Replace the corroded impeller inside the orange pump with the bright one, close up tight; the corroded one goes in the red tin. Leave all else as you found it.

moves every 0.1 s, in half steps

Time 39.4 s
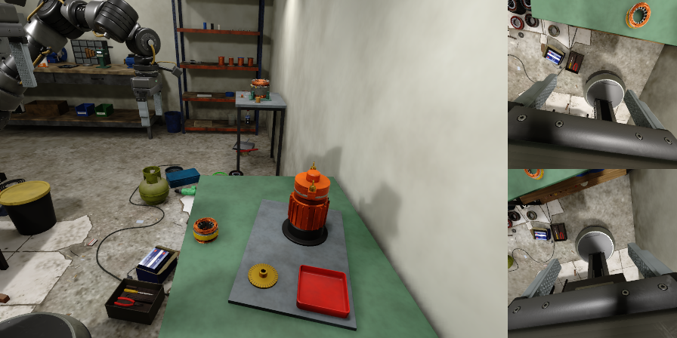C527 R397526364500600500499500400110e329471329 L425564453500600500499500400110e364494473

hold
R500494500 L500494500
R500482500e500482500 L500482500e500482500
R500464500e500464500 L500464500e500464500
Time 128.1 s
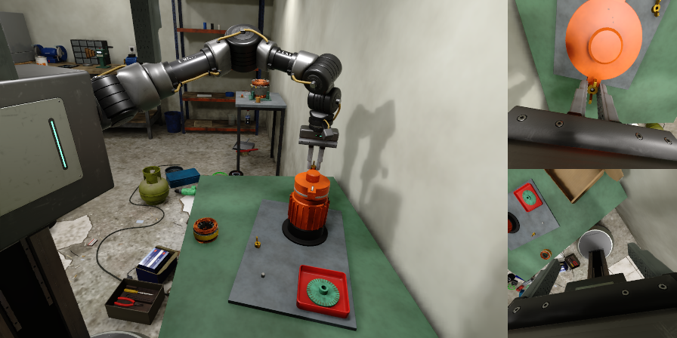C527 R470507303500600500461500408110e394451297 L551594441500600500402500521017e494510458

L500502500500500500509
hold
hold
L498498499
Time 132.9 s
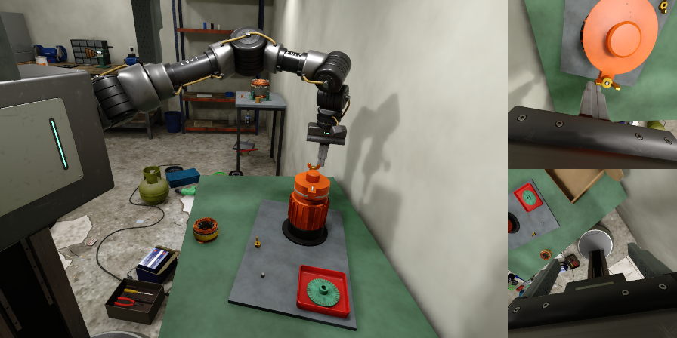C527 R471507303500600500461500408110e394451297 L557592442500600500402500521000e497512451

L466500453
L448498470
L442498499
L445500524e465496560
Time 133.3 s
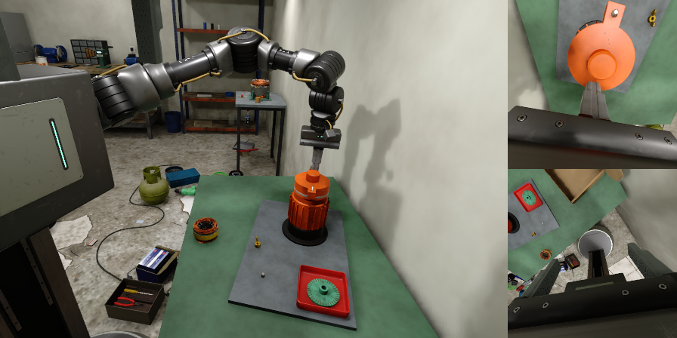C527 R471507303500600500461500408110e394451297 L550592435500600500402500521000e494511458

L463500548
L487500558
L517500555
L539502543
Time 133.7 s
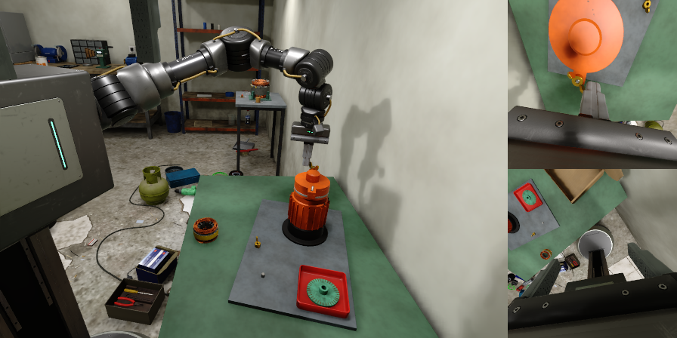C527 R470507303500600500461500408110e394451297 L546592443500600500402500521000e490511465

L555500518
L558500494
L549500467
L530500448
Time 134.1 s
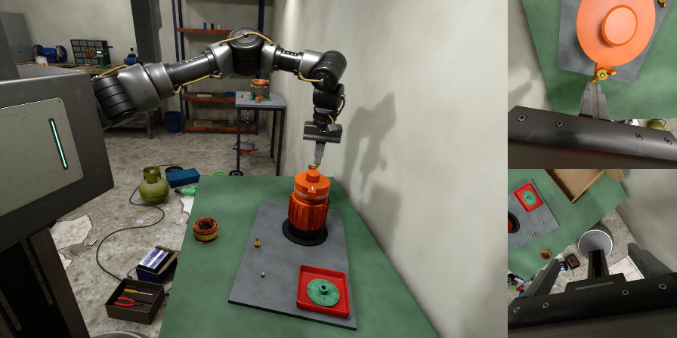C527 R470507303500600500461500408110e394451297 L556593445500600500402500521000e496512454

L501500442
L481496448
L475480468
L482466491498500499534
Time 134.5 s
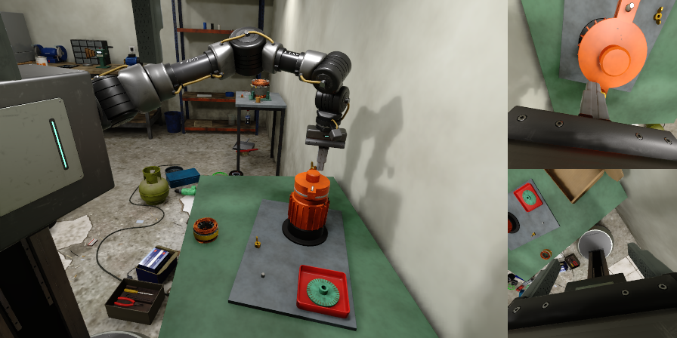C527 R471507303500600500461500408110e394451297 L555592436500600500402500521000e497511453

L483470520
L478484538e480486532
L483496534
hold
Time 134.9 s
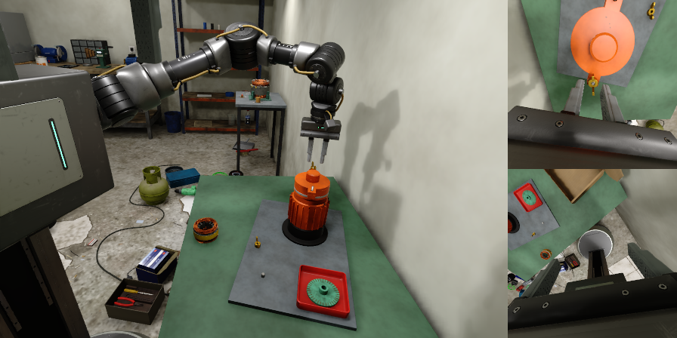C527 R470507303500600500461500408110e394451297 L552588441500600500402500521034e493509458

hold
hold
hold
hold
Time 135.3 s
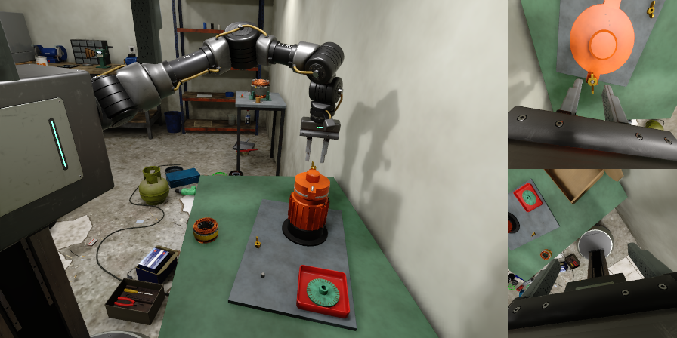C527 R471507303500600500461500408110e394451297 L552588441500600500402500521034e493509458

L499500502
hold
hold
hold
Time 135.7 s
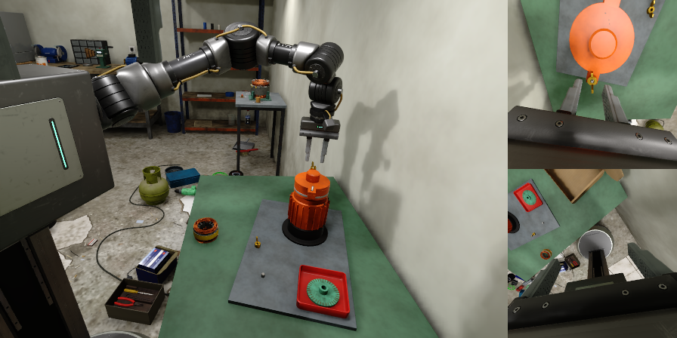C527 R470507303500600500461500408110e394451297 L551588441500600500402500521034e493509458

hold
L500510500500480500500
L499522502500460500500
L499534502500458500500
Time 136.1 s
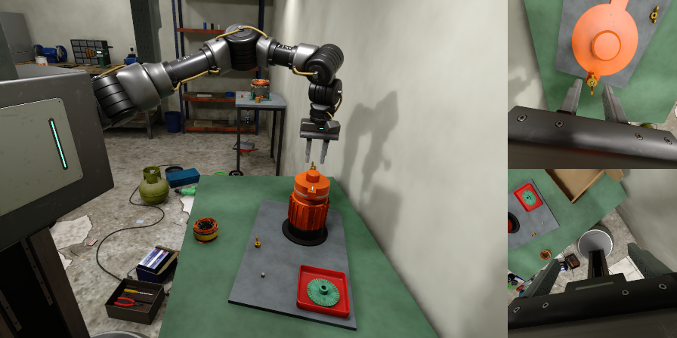C527 R470507303500600500461500408110e394451297 L551589441500600500400500509034e493510458

L500536500500472500500
L500528500500486500500
L500518500500494500466
hold
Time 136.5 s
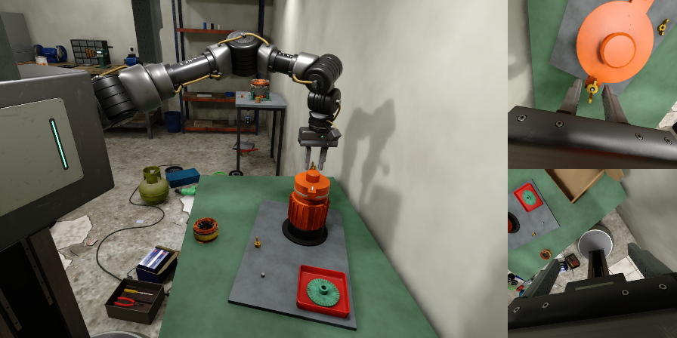C527 R471507303500600500461500408110e394451297 L551595442500600500400500496030e494514459

hold
hold
L498498499500508500500
L498498499500544500500
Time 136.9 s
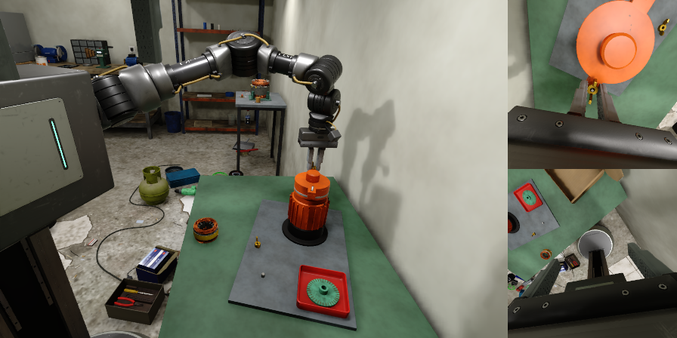C527 R470507303500600500461500408110e394451297 L551595442500600500400500496017e494514459

L498498499500582500500
L498498499500608500500
L498498499500614500500
L498498499500616500500
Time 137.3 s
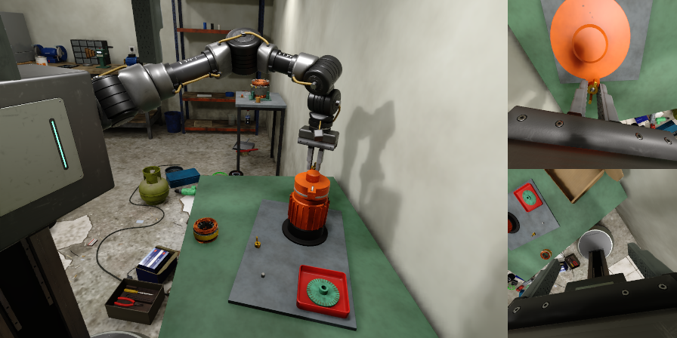C527 R471507303500600500461500408110e394451297 L552595442500600500412500548017e494512459

L498498499500616500500e501500498
L498498499500616500500
L498498499500616500500e501504503
L498498499500614500500
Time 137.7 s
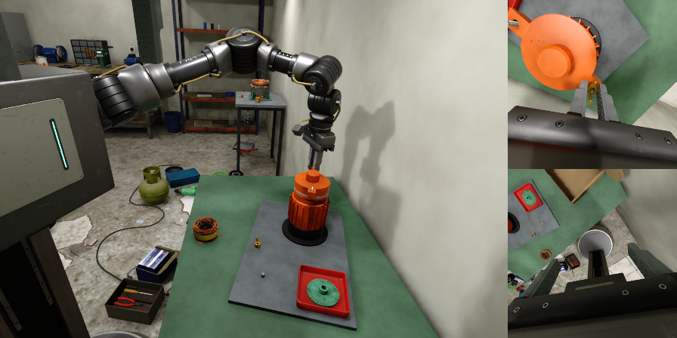C527 R471507303500600500461500408110e394451297 L552596441500600500479500598017e494512458

L497498501500614500500e501504503
L497498501500616500500
L500498500500616500500e499504502
L500498500500616500500
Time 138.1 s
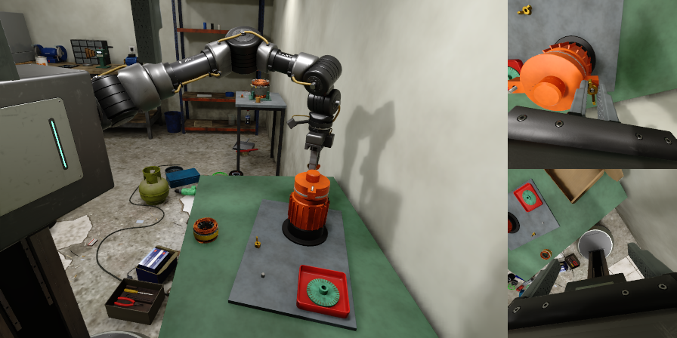C527 R470507303500600500461500408110e394451297 L551595441500600500552500585016e494512458

L500500500500610500500
L500500500500574500500e500498500
L500500500500534500500
hold
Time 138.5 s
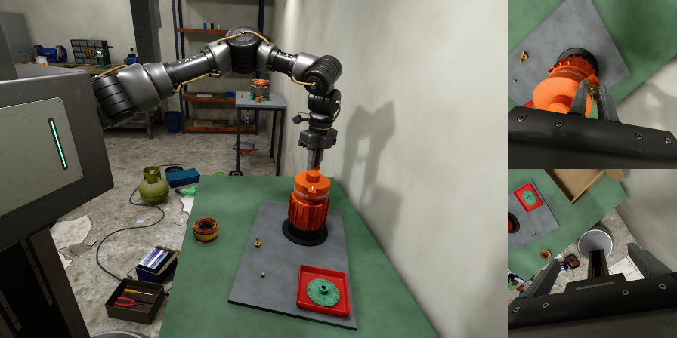C527 R470507303500600500461500408110e394451297 L551595441500600500586500550017e494512458

hold
hold
L500500500500504500518
hold
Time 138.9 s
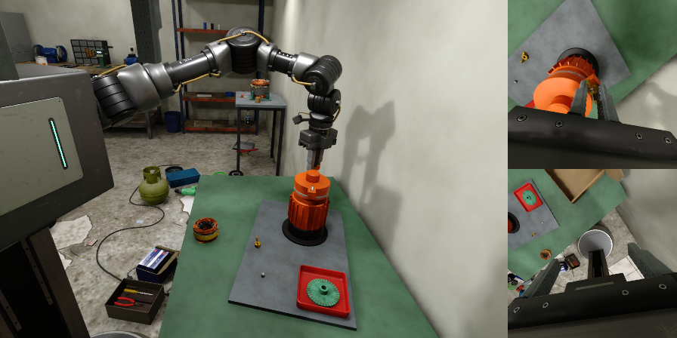C527 R470507303500600500461500408110e394451297 L552595441500600500587500549023e494512458

hold
hold
L498486499
L498462499
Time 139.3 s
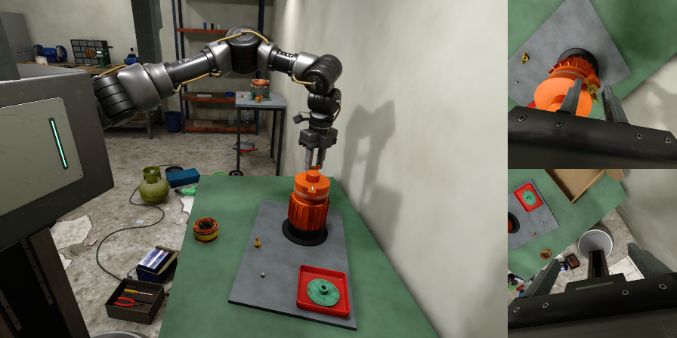C527 R471507303500600500461500408110e394451297 L552594441500600500588500548035e494511458

L480450483500484500500
L448460456500454500500
L419478433500424500500
L411490428500404500500
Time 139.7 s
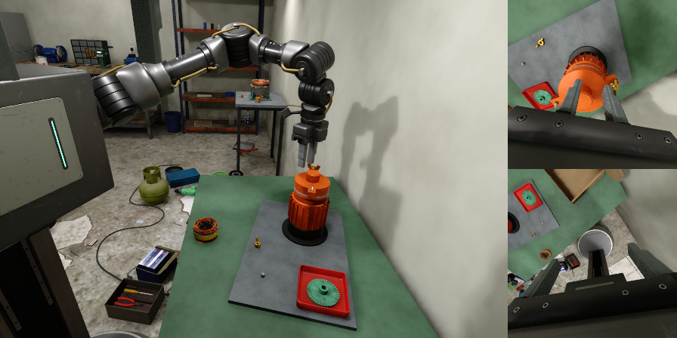C527 R470507303500600500461500408110e394451297 L541587433500600500567500574035e490508463

L416496431500396500500e482494522
L422502435499392502500e488486509
L426508437499390502500e494492501
L430514442499390502500e503504499
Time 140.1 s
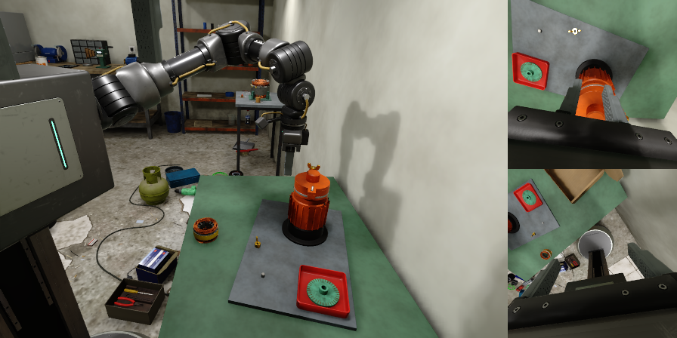C527 R470507303500600500461500408110e394451297 L527588421501600500502500600035e487507466

L435526445499392502500e509514496
L441540451499392502500e514520492
L449554457499392502500e517526492
L457564464500390500500e520530487
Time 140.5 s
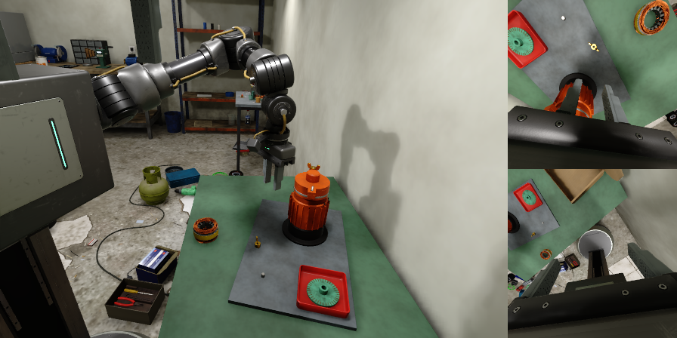C527 R470507303500600500461500408110e394451297 L516596412500600500436500577035e490511464

L465572469500390500500e523532482
L470578477500390500500
L477586481497390501500
L482594487497392501500
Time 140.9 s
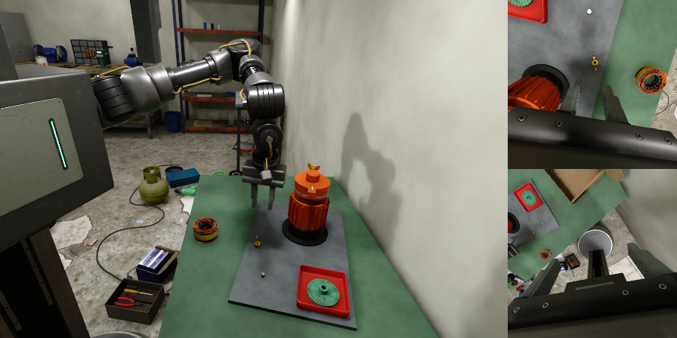C527 R470507303500600500461500408110e394451297 L510612407500600500401500515035e494518461

L487600490500398500500
L492602495500406500500
L496592495500426500500
L498574499498448499500
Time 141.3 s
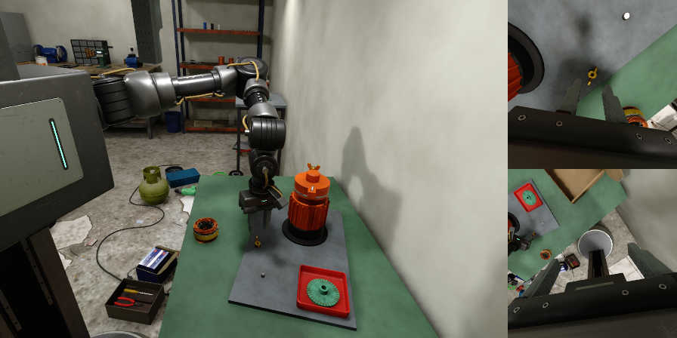C527 R471507303500600500461500408110e394451297 L509631406500600500409500459035e499531458

L500548500498472499500
L499524502500488500500
hold
hold
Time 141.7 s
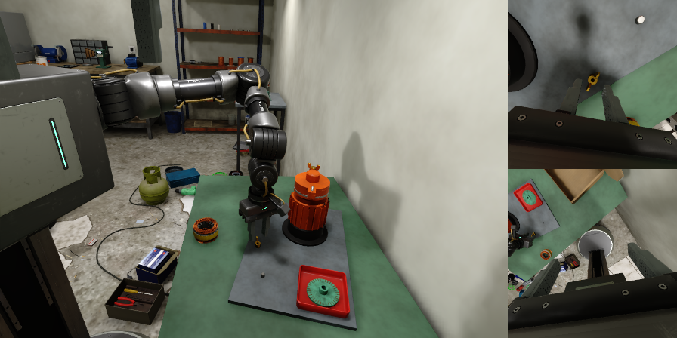C527 R470507303500600500461500408110e394451297 L509635406500600500413500451035e500535457

hold
hold
L498512499500516500500
L499526497500532500500
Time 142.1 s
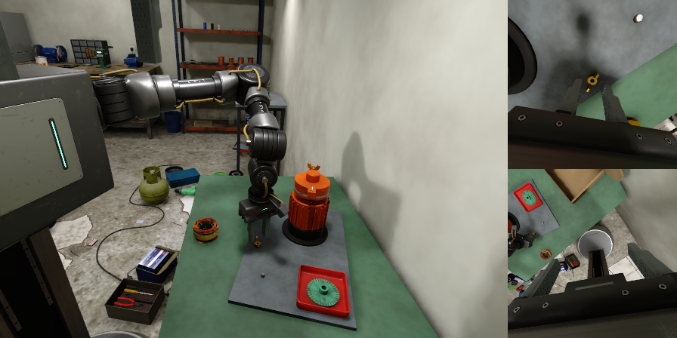C527 R470507303500600500461500408110e394451297 L509636406500600500410500456035e500535457

L499536497500534500500e504532498
L501536498500524500500e502536501
L500528500e502526501
L500518500498504499466
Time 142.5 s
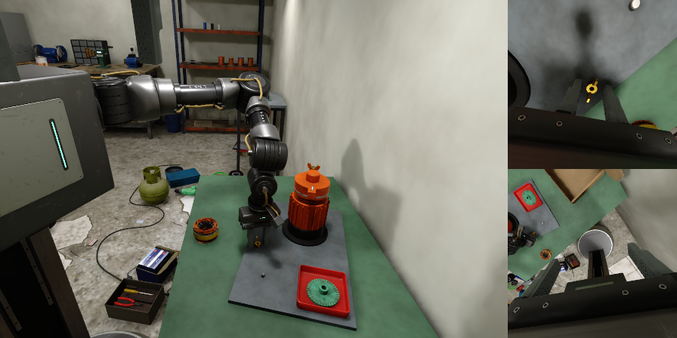C527 R471507303500600500461500408110e394452297 L509642406499600500405500469035e500541456

hold
hold
L500500500
hold
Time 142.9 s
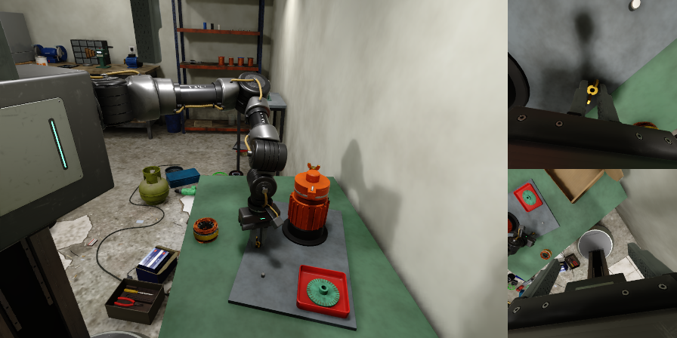C527 R470507303500600500461500408110e394451297 L509643405500600499405500470017e500541456

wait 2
L500494500
L500486500
L500476500
L498472499
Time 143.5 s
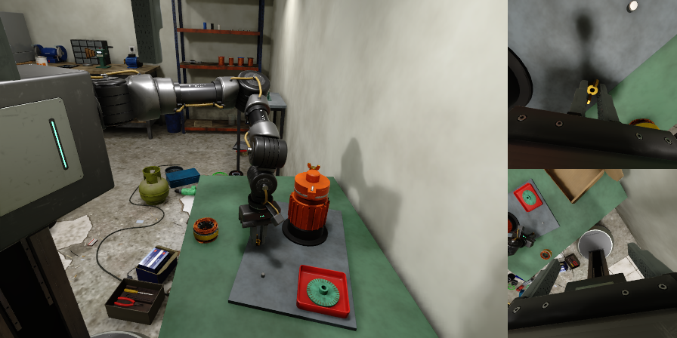C527 R471507303500600500461500408110e394451297 L509640406500600499405500470017e500540457

L498478499
hold
hold
hold
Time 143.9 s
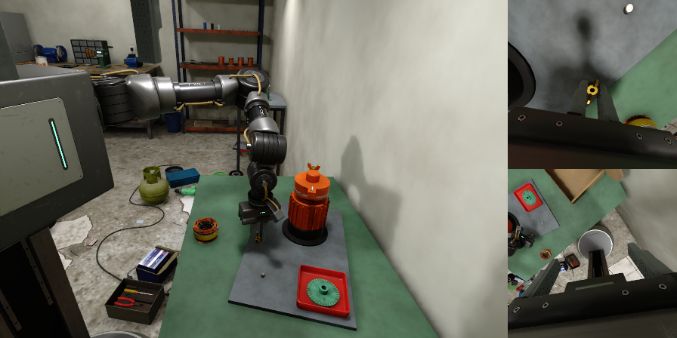C527 R470507303500600500461500408110e394451297 L509638405500600499405500470017e499539458

L500478500502498501500
L500452500502494501500
L500418500500484500500
L500396500500474500500e486440515
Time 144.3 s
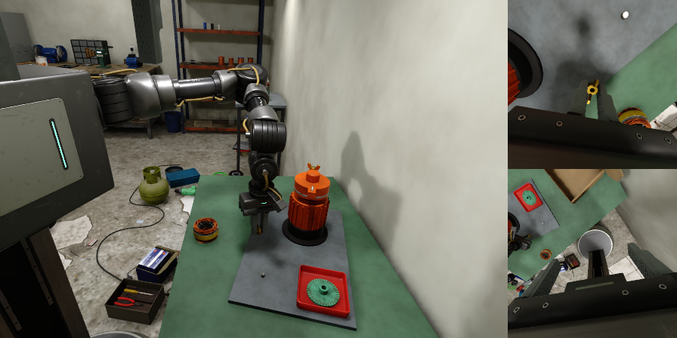C527 R471507303500600500461500408110e394451297 L509628406500600500407500463017e499535459

L504380500500464500500e483424513
L512374500500458500500e480410506
L521374501502452501500e477402500
L531376503502450501500e474406496
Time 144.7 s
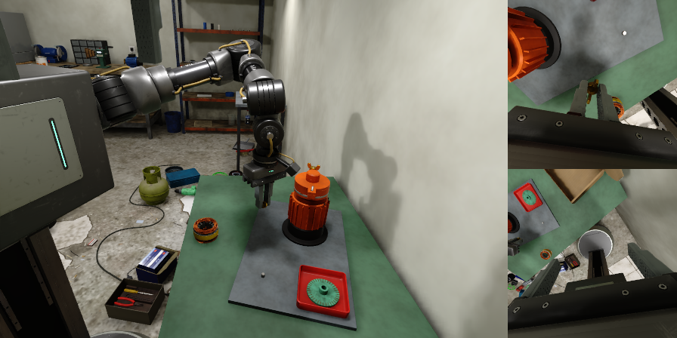C527 R470507303500600500461500408110e394451297 L512604406500600500421500438017e495518461

L550384507502448501500e475412487
L569400510500448500500e482428479
L595432514500452500500
L611466515501456498500
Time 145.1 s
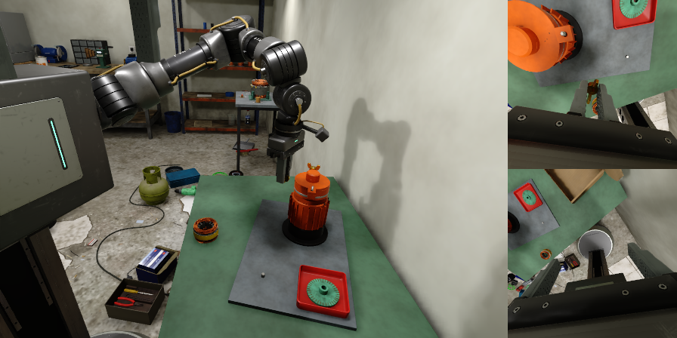C527 R470507303500600500461500408110e394451297 L523587407500600499443499418017e491504458

L613494516503464499500
L598508514501472498500
L571520511501482498500
L543528506501488498500
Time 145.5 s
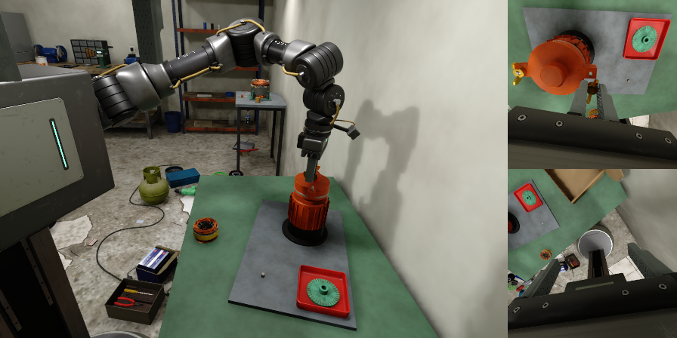C527 R471507303500600500461500408110e394451297 L543588410499600500462500408017e496506449

L521524504
hold
hold
hold
hold
